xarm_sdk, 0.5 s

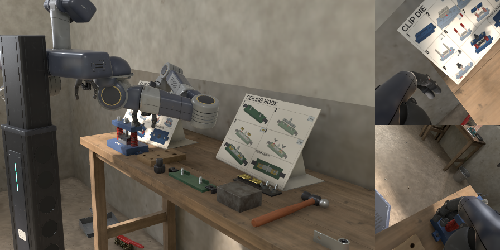R 327 -96 160, 0 1 -100, -25 97 1, 57, tips 15 11 124, 24 83 125, 6 83 126, -10 40 66, -22 39 60. L 448 448 203, 0 0 -100, -91 42 0, 70, tips 15 -4 125, 24 -89 126, 7 -89 126, -10 -40 66, -22 -39 59. Base. Camera -814 -1274 526, 75 63 -22, 64 -77 0
right.set_servo_cartesian([326.9, -96.1, 159.9, 179.7, 0.2, -165.7])
right.set_gripper_position(505)
right.move_thumb(14.7, 10.7, 124.3)
right.move_index(23.9, 82.6, 125.3)
right.move_middle(6.4, 82.9, 125.5)
right.move_ring(-9.8, 40.3, 65.8)
right.move_little(-21.7, 38.7, 59.6)
left.set_servo_cartesian([447.9, 448.1, 203.4, -179.9, 0.1, -114.9])
left.set_gripper_position(624)
left.move_thumb(14.9, -3.8, 124.6)
left.move_index(24.1, -89.4, 125.6)
left.move_middle(6.6, -89.3, 125.6)
left.move_ring(-10.1, -40.0, 66.3)
left.move_little(-21.8, -39.4, 59.3)
base.move(0.0, 0.0, 0.0)

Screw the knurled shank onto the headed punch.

right.set_servo_cartesian([307.1, -145.1, 156.9, 179.9, -0.2, -145.7])
right.set_gripper_position(506)
right.move_thumb(14.7, 10.4, 123.9)
right.move_index(23.9, 82.8, 125.3)
right.move_middle(6.3, 83.1, 125.8)
right.move_ring(-9.8, 40.4, 65.6)
right.move_little(-21.5, 38.6, 59.6)
left.set_servo_cartesian([448.0, 448.3, 203.3, -179.9, 0.1, -114.9])
left.set_gripper_position(626)
left.move_thumb(14.9, -3.9, 124.6)
left.move_index(24.0, -89.9, 125.5)
left.move_middle(6.6, -89.1, 125.6)
left.move_ring(-10.2, -39.9, 66.2)
left.move_little(-20.8, -39.5, 58.6)
